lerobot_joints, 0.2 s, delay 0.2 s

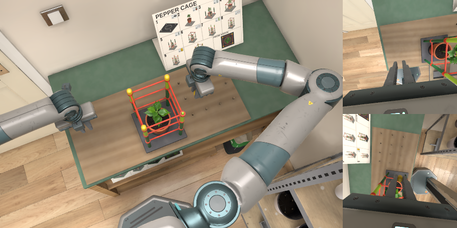R joints 85 82 -93 125 -96 84 -36, 436 -456 317, 1 0 -100, -98 18 -1, 18. L joints 98 8 -112 99 95 -68 78, 545 -42 287, 0 0 -100, -17 -99 0, 18. Torso joints 911. Base. Camera 114 -140 1428, 26 -16 -95, -54 -84 0
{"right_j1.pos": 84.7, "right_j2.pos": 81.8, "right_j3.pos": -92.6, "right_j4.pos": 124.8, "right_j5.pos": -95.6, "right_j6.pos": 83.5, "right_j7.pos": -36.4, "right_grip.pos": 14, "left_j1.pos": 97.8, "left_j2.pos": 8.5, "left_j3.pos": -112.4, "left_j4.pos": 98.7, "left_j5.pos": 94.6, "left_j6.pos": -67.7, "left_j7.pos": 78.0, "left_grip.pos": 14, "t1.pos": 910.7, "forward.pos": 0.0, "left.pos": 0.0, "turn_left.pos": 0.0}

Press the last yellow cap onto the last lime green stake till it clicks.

{"right_j1.pos": 94.1, "right_j2.pos": 77.9, "right_j3.pos": -90.5, "right_j4.pos": 136.3, "right_j5.pos": -86.9, "right_j6.pos": 91.7, "right_j7.pos": -21.3, "right_grip.pos": 0, "left_j1.pos": 97.6, "left_j2.pos": 8.6, "left_j3.pos": -112.1, "left_j4.pos": 98.7, "left_j5.pos": 94.5, "left_j6.pos": -68.0, "left_j7.pos": 78.0, "left_grip.pos": 14, "t1.pos": 910.3, "forward.pos": -0.1, "left.pos": 0.0, "turn_left.pos": 0.0}
